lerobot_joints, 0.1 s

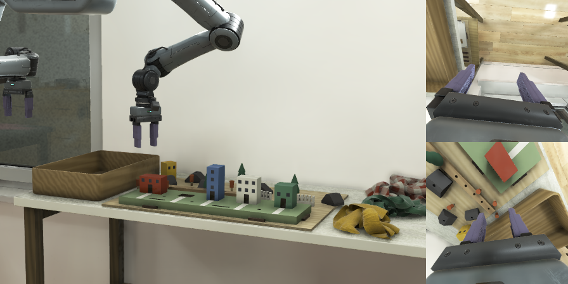R joints 46 38 -98 111 -66 -45 96, 245 -144 176, 0 0 -100, -87 50 0, 50. L joints -14 15 7 110 66 -108 -75, 300 420 239, 0 0 -100, 11 99 0, 94. Torso joints 703. Base. Camera -1746 -1240 517, 91 39 -15, 40 -92 1
{"right_j1.pos": 46.0, "right_j2.pos": 37.6, "right_j3.pos": -98.1, "right_j4.pos": 111.4, "right_j5.pos": -66.0, "right_j6.pos": -44.6, "right_j7.pos": 96.4, "right_grip.pos": 54, "left_j1.pos": -14.4, "left_j2.pos": 14.8, "left_j3.pos": 6.8, "left_j4.pos": 110.0, "left_j5.pos": 66.4, "left_j6.pos": -107.6, "left_j7.pos": -75.1, "left_grip.pos": 100, "t1.pos": 702.9, "forward.pos": 0.0, "left.pos": 0.0, "turn_left.pos": 0.0}

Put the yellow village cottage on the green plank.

{"right_j1.pos": 46.8, "right_j2.pos": 36.2, "right_j3.pos": -96.5, "right_j4.pos": 107.5, "right_j5.pos": -66.0, "right_j6.pos": -42.4, "right_j7.pos": 103.0, "right_grip.pos": 54, "left_j1.pos": -14.4, "left_j2.pos": 15.0, "left_j3.pos": 6.8, "left_j4.pos": 110.1, "left_j5.pos": 66.3, "left_j6.pos": -107.8, "left_j7.pos": -74.9, "left_grip.pos": 100, "t1.pos": 702.1, "forward.pos": 0.0, "left.pos": -0.2, "turn_left.pos": 0.0}
